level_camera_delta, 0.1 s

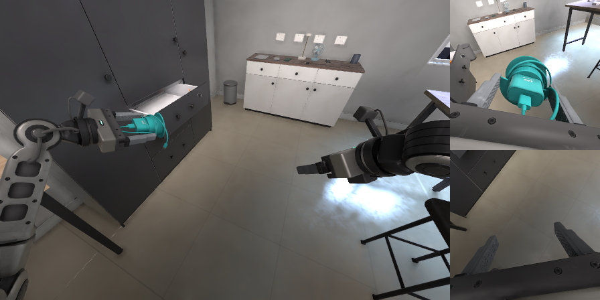R 243 304 278, -20 79 58, 94 0 33, 94. L -241 264 398, 65 35 68, 59 34 -73, 78. Base. Head 6 42. Camera 624, 0 67 74, 100 0 0

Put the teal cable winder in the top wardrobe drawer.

R500499499500500500500 L500499499500500500490 B502500501 E500500
